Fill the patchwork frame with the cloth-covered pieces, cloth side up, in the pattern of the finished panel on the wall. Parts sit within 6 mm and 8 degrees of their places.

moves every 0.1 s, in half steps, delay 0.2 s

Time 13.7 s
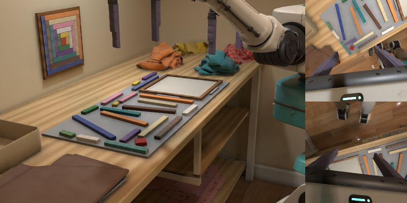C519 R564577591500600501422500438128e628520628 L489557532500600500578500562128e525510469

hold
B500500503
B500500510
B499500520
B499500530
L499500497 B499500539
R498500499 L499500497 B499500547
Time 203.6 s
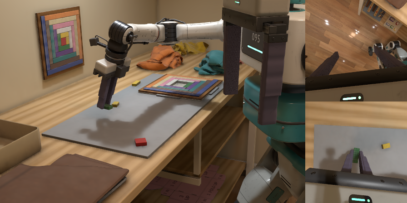C519 R458615564471594517554501584020e515564617 L537557397500600500481500598128e609510400

R566502581501498498500
R564500580501498498500e574482574
R564500582501496498500
R564500582
R566502581499498497500
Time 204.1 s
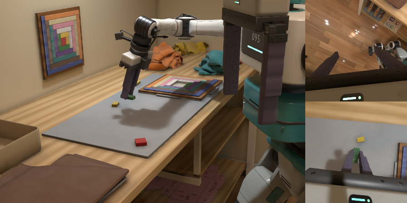C519 R477615587471594517552501586020e534562640 L537557397500600500481500598128e609510400

R564502580501498498500
R564504580501498498500
R564502580500498500500
R564502580500498500500
R564504580501498498500
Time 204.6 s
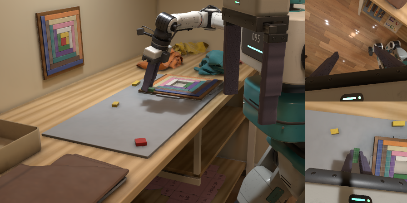C519 R495615609471594516549500587020e563556656 L537557397500600500481500598128e609510400

R564506580501498498500e629474498
R566506581500498500500e627478483
R564504580500498500500e622480475
R563506578501496498500e607484468
R551506565
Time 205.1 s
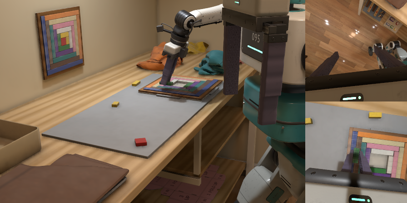C519 R513617632471594515547501588020e599547657 L537557397500600500481500598128e609510400

R537506548
R521504527
hold
hold
hold
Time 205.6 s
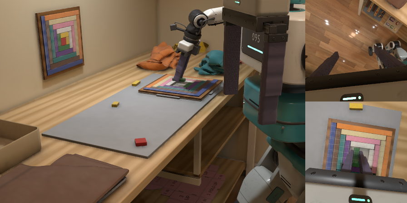C519 R525618647471595515545500589020e618545650 L537557397500600500481500598128e609510400

hold
hold
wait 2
R500512500492500488500
R502524501487500476500
R497518503491498481500
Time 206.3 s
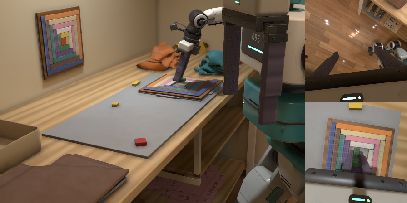C519 R525618647472595514546500589020e618545650 L537557397500600500481500598128e609510400

R492508503498500495500
R497510503507500514500
R502516501512500526510
R503512497509500519500
R502506496
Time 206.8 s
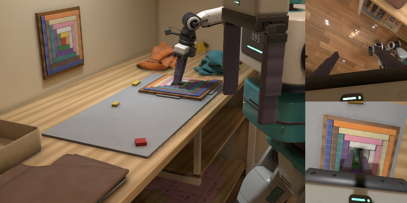C519 R524623648476596512545500589020e612544653 L537557397500600500481500598128e609510400

hold
hold
hold
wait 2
R503498499485498493500
R504498500470496488500e489510506
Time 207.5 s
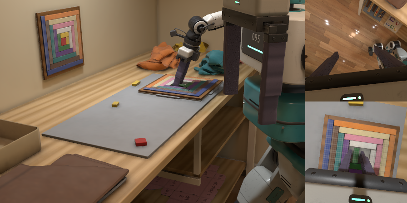C519 R525624647471595514545500589030e617544650 L537557397500600500481500598128e609510400

R503498499465496486500
R503496497465496486500
R502496496464496488500
R499496493466496489500
R493498481480498491500
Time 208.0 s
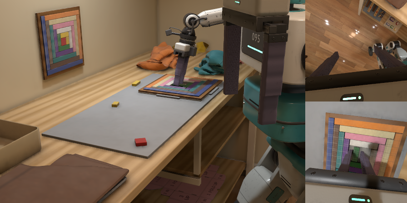C519 R526624647481598490543518588030e613546652 L537557397500600500481500598128e609510400

R487500472e479508508
R488500474500500500500
R492500483
R496500494
hold
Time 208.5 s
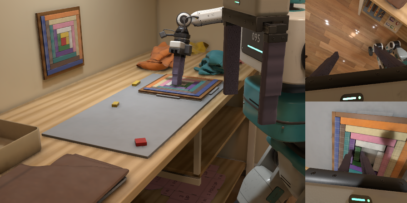C519 R523623642487595473543530585030e607548655 L537557397500600500481500598128e609510400

hold
R501498503
R505494509
R506480511
R504468511
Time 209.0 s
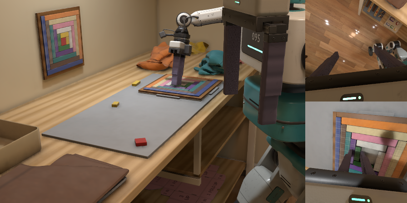C519 R523623642487596474543530585030e606548655 L537557397500600500481500598128e609510400

R493474510503510499500
R482484511503520497500
R470490513503528497500
R462492516506534496500
R461492517507536494500e467504509
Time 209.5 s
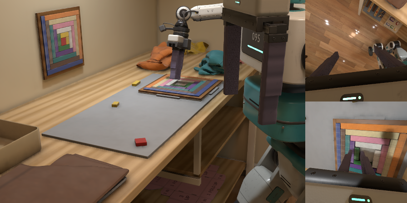C519 R521617645485596477552528581030e607547655 L537557397500600500481500598128e609510400

R461494517505536494500
R461496517504536495500
R461496517506536496500
R459496517505538494500
R460498515503538493500
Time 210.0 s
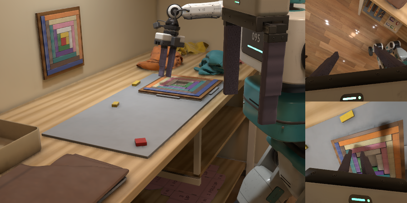C519 R511615650484598487578521559030e598547657 L537557397500600500481500598128e609510400

R462500516503536493500
R461500517505536494500
R461502517503536493500
R461502517503536493500
R461502517503536495500
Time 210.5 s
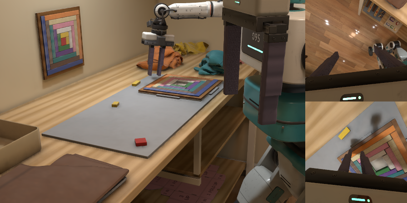C519 R499615654488599496595513529030e584548658 L537557397500600500481500598128e609510400

R462504516501538494500
R462504516501538494500
R459506517502536492500
R459508517500536491500
R462508516499534493500
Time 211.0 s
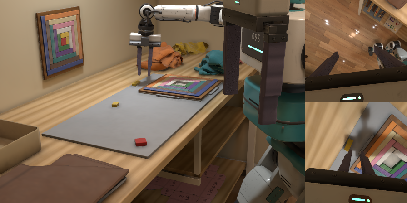C519 R489616659494600500600506493030e569553657 L537557397500600500481500598128e609510400

R469506514500528496500
R478506510500522496500
R487504505501512498500
hold
hold
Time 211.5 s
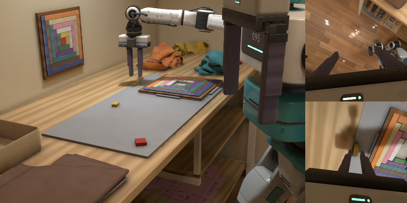C519 R480618662500600499594500467030e555558653 L537557397500600500481500598128e609510400

hold
R504524502
R505546503
R505542503
R502526501
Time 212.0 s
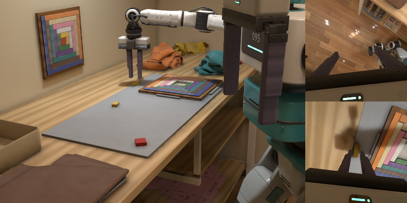C519 R480621663500600500594500467030e555559653 L537557397500600500481500598128e609510400

R500512500
hold
R500500500
R498500499500500500484
hold
hold
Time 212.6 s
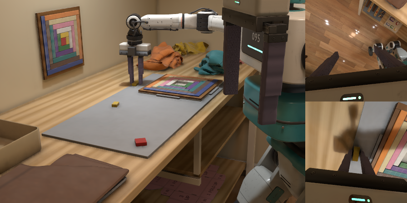C519 R481626663500600500594500467030e556559653 L537557397500600500481500598128e609510400

hold
hold
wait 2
R502500501500500500491
hold
hold
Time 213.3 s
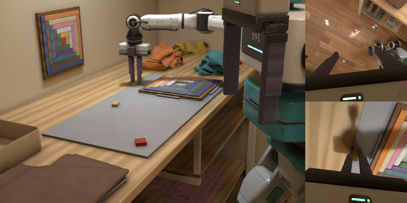C519 R481626663500600500594500467020e555559653 L537557397500600500481500598128e609510400

hold
R498480499
R503460497
R523458493
R549464489500504500500
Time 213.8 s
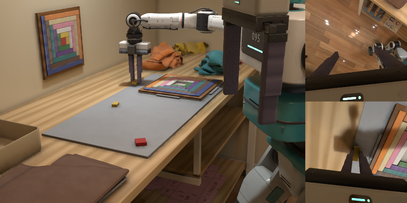C519 R481623663500600500594500467020e555559653 L537557397500600500481500598128e609510400

R576472484500506500500
R596478478498508499500e596466522
R607488474498508499500e606466514
R607498472498508499500
R607506472496508498500
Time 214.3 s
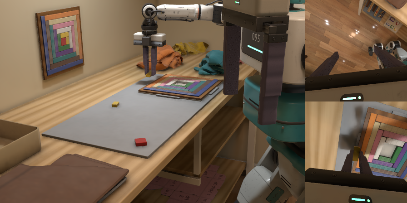C519 R499615659499600501593501462020e572552658 L537557397500600500481500598128e609510400

R604510475497508497500
R587514478499508497500
R565514484498506499500e559490486
R535508492
hold
